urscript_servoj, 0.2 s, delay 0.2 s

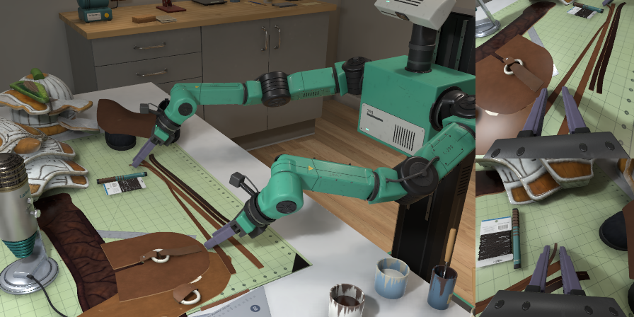R joints 73 34 -40 27 -141 55 13, 707 -421 768, 58 -28 -76, -43 -90 0, 19. L joints 66 14 -46 54 71 -62 148, 691 42 767, 42 -59 -69, -82 -58 0, 29. Torso joints 567. Camera 1110 874 1434, -45 -77 -45, -87 50 0
servoj([1.2824, 0.5850, -0.6900, 0.4757, -2.4658, 0.9635, 0.2323]) # right
rq_move(195) # right
servoj([1.1479, 0.2387, -0.8103, 0.9431, 1.2420, -1.0820, 2.5825]) # left
rq_move(163) # left
set_torso([0.567])

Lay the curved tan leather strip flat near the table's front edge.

servoj([1.2891, 0.5750, -0.6854, 0.4475, -2.4664, 0.9520, 0.2184]) # right
rq_move(255) # right
servoj([1.1565, 0.2262, -0.8147, 0.9131, 1.2441, -1.0833, 2.5713]) # left
rq_move(255) # left
